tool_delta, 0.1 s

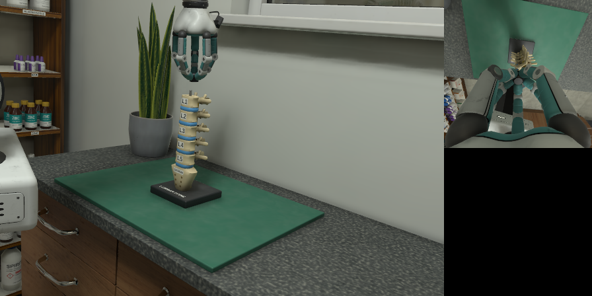R -60 73 1007, 6 99 8, 5 8 -100, 16, tips 0 -15 146, 15 -4 146, 10 14 146, -10 14 147, -15 -5 147. Base. Camera 391, 3 24 97, 99 -10 0

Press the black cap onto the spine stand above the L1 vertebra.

R495525502491493502485t500512493i483506490m488486489r511484488l518506489 B500500500
